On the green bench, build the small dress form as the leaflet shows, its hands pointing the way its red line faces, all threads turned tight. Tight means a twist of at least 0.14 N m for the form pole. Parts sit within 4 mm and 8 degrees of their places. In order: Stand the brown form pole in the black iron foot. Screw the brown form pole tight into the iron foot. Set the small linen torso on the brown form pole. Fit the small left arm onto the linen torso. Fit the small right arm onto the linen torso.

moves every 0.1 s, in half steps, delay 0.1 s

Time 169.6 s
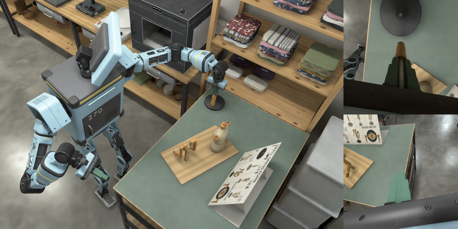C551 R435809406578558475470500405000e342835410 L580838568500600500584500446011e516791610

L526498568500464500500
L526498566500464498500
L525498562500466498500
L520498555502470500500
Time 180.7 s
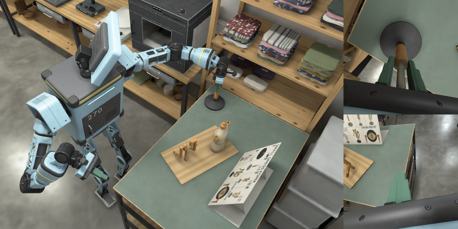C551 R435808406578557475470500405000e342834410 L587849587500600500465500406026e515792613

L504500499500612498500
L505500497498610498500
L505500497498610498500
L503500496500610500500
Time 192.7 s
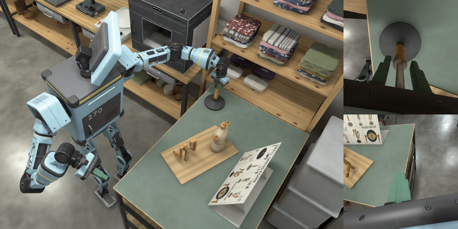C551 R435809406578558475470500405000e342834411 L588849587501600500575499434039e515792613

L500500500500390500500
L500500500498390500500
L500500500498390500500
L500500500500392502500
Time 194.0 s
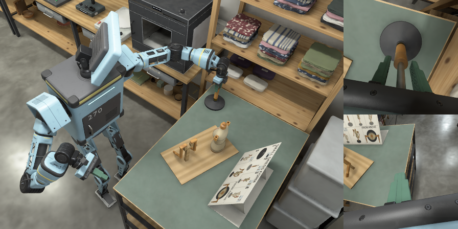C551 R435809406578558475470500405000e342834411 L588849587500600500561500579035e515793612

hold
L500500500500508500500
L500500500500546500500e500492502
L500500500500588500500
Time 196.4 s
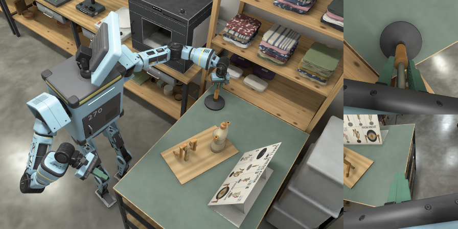C551 R435809406578558475470500405000e342835410 L588849588500600500400500502026e515792613

L501500496500612500500
L501500496500610500500
L501500496500610500500
L501500496500608500500
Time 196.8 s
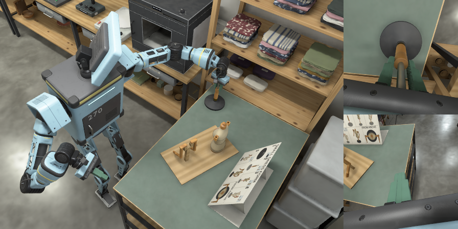C551 R435808406578558475470500405000e342835410 L588849588500600500436500576026e515792613

L500500498500610500500
L500500498500602500500
L500500498500564500500
L500500500500524500500
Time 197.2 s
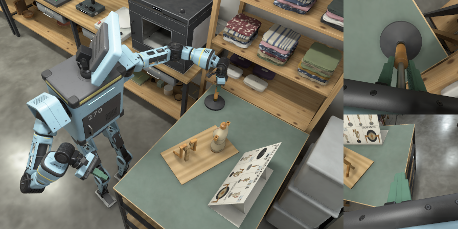C551 R435809406578558475470500405000e342835410 L588849587501600500510500599026e515792613

hold
hold
L500500500500498500513
hold
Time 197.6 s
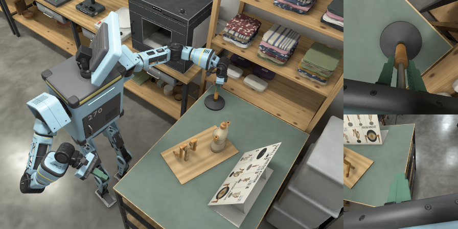C551 R435809406578558475470500405000e342835410 L588849587501600500521500598026e515792613

hold
hold
L500500500500494500500
L500500500500454500500
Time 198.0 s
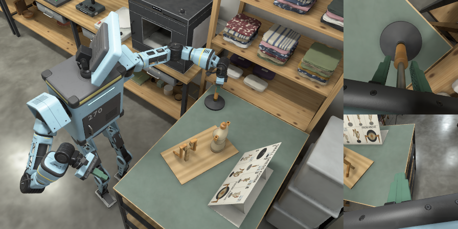C551 R435809406578558475470500405000e342835410 L588849587501600500520500598039e515792613

L500500500500412500500
L500500500500394500500
L500500500500390500500e500494500
L500500500498390500500
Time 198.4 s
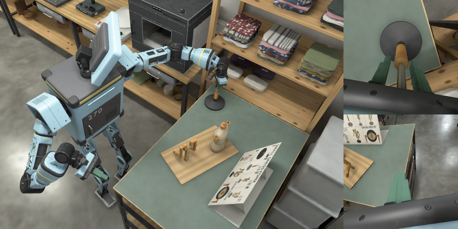C551 R435809406578558475470500405000e342835410 L588849587501600500466500594039e515793613

L500498500498390500500
L498500500500390500500
L500500500500392500500
L500500500500390500500
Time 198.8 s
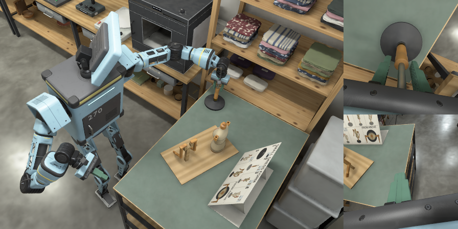C551 R435809406578558475470500405000e342835410 L588849587500600500408501538039e515792613

L500500500500390500500
L500500500500390500500
L500500500500390500500
L500500500500392500500
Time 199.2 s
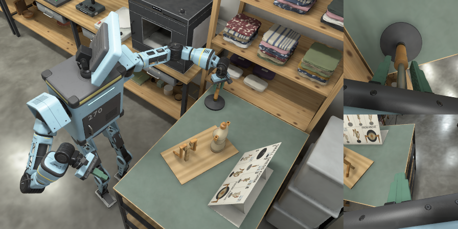C551 R435809406578558475470500405000e342835410 L588849587500600500410500457039e515792613

L500500500500392500500
L500500500498390500500
L500500500500390500500
L500500500500390500500e500494500
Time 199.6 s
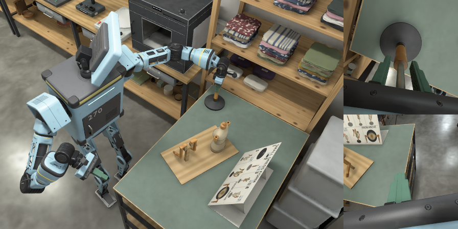C551 R435809406578558475470500405000e342835410 L588849587500600500471500404039e515793613

L500500498500390500500
L500500500500390500500
L500502500500390500500
L500500500500390500500
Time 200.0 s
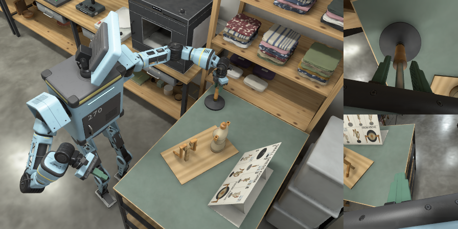C551 R435809406578558475470500405000e342834411 L588849587500600500552500414039e515792612

L500500500500390500500
L500500500500392500500
L500500500500390500500
L500500500500390500500
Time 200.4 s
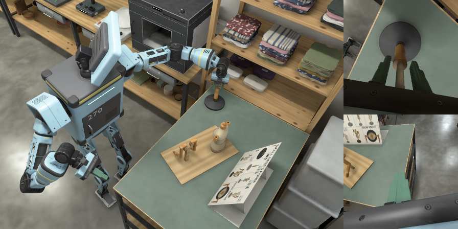C551 R435809406578558475470500405000e342834411 L588849587500600500598499480039e515793613

L500500500500390500500
L500500500500390500500
L500500500500398500500
L500500500498436500500
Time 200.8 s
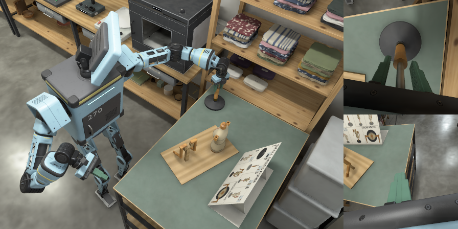C551 R435809406578558475470500405000e342834411 L588849587501600500580500560039e515793612

hold
hold
hold
L500500500500500500461
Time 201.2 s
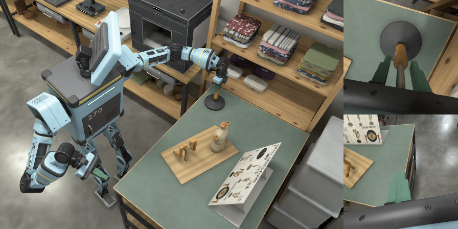C551 R435809406578558475470500405000e342834411 L588849587501600499560500580039e515793613

hold
hold
hold
L500500500502524500500
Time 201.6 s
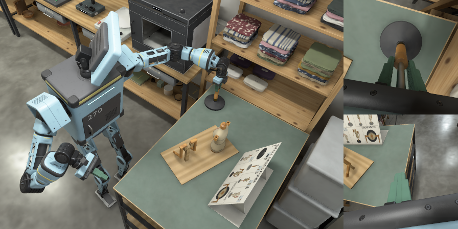C551 R435809406578558475470500405000e342834411 L588849587501600499560500580026e515793613

L500500500502566500500e502492500
L500500500500594500500
L500500500500600500500
L502500502500604500500
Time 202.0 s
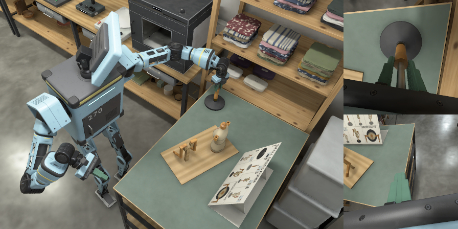C551 R435809406578558475470500405000e342835410 L588849587500600500588500548026e515792613

L502500502500604500500
L502500502500602500500
L502500502500604498500
L502500500500604498500
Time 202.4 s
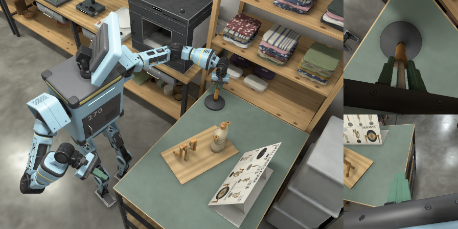C551 R435808406578557475470500405000e342835410 L588849587500600499596500473026e515792613

L504500501500602498500
L504500501500602498500
L504500501500604498500
L504500501500604498500
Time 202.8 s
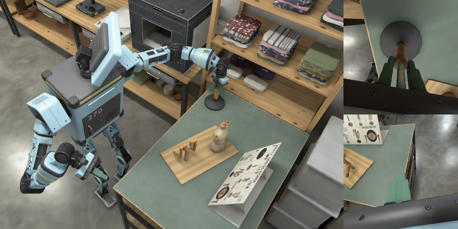C551 R435809406578557475470500405000e342835410 L587849587500600500549500413026e515793613

L504500501500604498500
L504500499500604498500
L504500499500602498500
L504500499500604498500
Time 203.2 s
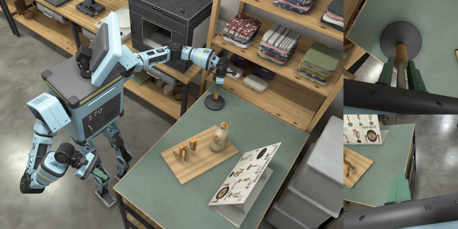C551 R435809406578557475470500405000e342835410 L587849587500600500473500404026e515793613

L502500498500606500500
L500500500500606500500e502494498
L500502500500606500500
L502500500500582500500
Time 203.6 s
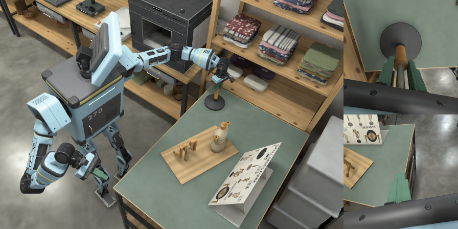C551 R435809406578558475470500405000e342835410 L588849587500600500413500450026e515792613

L502502502500540500500
hold
hold
L502502502502502498536
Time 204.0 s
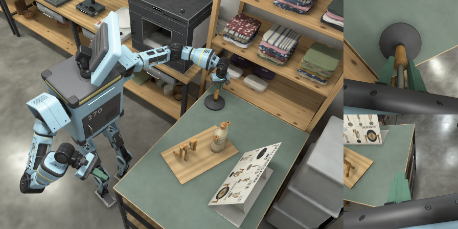C551 R435809406578558475470500405000e342835410 L588849587500600499401500485026e515792612

hold
L502500502500500500500
hold
hold
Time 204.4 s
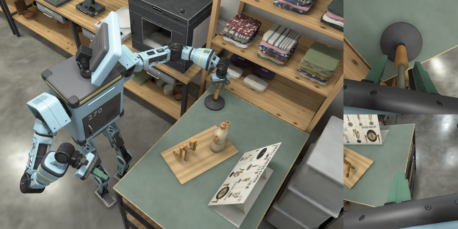C551 R436809406578558475470500405000e342835410 L588849587500600500401500485060e515792613

hold
hold
L500488500
L500472500
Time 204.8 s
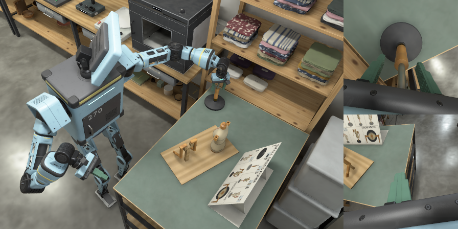C551 R435809406578558475470500405000e342835410 L588849587500600500401500485062e515792613

L500446500
L498428498
L499418494
L499418485498496500500
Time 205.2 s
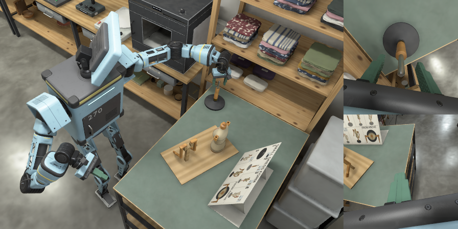C551 R435808406578557475470500405000e342835410 L588836587501600500401501485062e515790613

L494432466494490497500
L491450443491484492500
L488468422487476491500
L487480410486472489500
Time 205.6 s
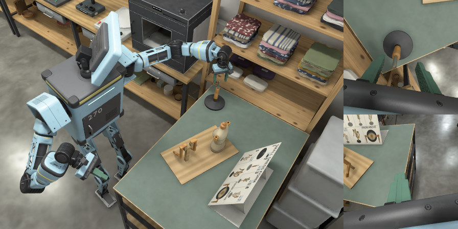C551 R435809406578558475470500405000e342835410 L586822578505600495403503476062e516787612

L486486404486470489500
L484486403484470489500
L484486401484470489500
L484488403484470489500e506498489
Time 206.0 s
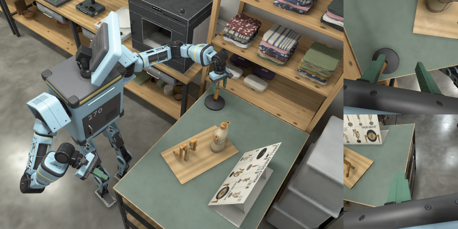C551 R435809406578558475470500405000e342835410 L582819557515598486412507454062e516788611

L484488403484470489500
L486484404484470489500
L486486404484470489500
L486486404484470489500
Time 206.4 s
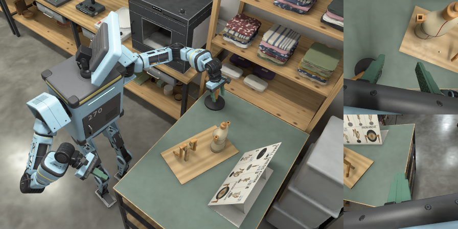C551 R435809406578558475470500405000e342835410 L579816536528594479425507434062e518788607

L486486404484470489500
L486484404484470489500
L487486410484470489500
L487488420486474489500
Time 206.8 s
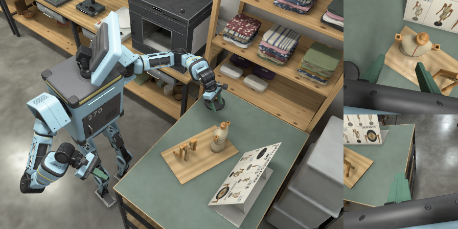C551 R435809406578558475470500405000e342835410 L575813515540588476443504418062e523790596

L489490441489482492500
L493492462493488495500
L497496481496492497500
hold
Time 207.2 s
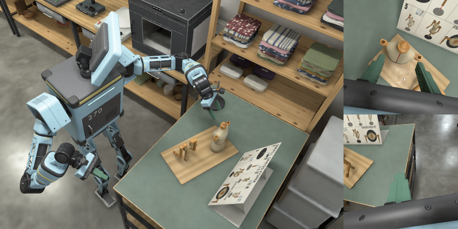C551 R435809406578558475470500405000e342835410 L573811503548584475454500411062e525791587

hold
hold
hold
L509516496
L521534488
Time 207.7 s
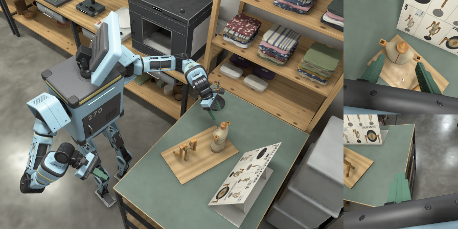C551 R435808406578557475470500405000e342835410 L573811503548584475455500411062e525791586

L532552480
L539562477e504516478
L539562479e502514480
L532552484
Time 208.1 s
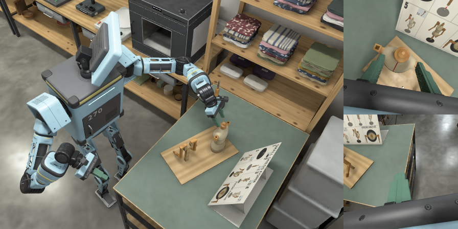C551 R436809406578558475470500405000e342835410 L580823498548584476455500411062e526794582

L520536490500502498500
L511524494
L505510497
L502502500
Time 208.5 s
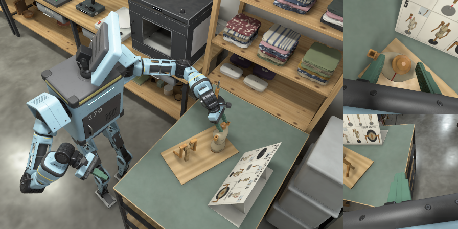C551 R435809406578558475470500405000e342835410 L584830496548584475454500411062e526796579

hold
hold
L500500500500500500460
L500500500500500500460
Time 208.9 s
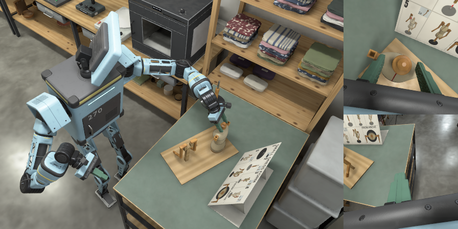C551 R435809406578558475470500405000e342834410 L584830496548584475454500411061e526797579

L500500500500500500460
L500500500500500500461
L500500500
hold
L500498500
L500488500
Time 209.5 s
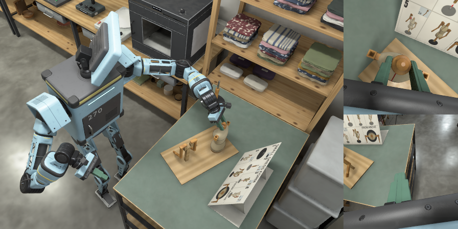C551 R435809406578558475470500405000e342835410 L584830496548584475454500411034e526797579

L500474502
L501452506498498500500
L501436516500496500500
L502424533500490500500
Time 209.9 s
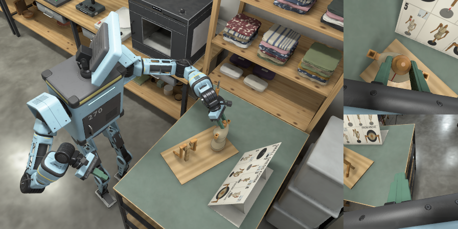C551 R436809406578558475470500405000e342835410 L584825497548584475454500411034e526795579

L505422548500484500500
L506426564500480498500
L508428575500478498500
L509428579498476500500
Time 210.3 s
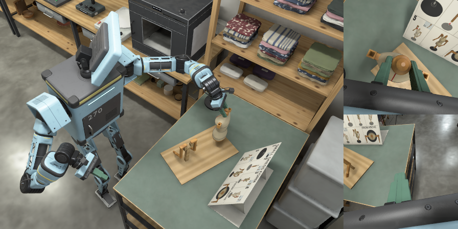C551 R436809406578558475470500405000e342834410 L586809507550584481464501407034e526789583

L507430579498476500500
L509430581500476500500
L507430581500476500500
L507430581500476498500
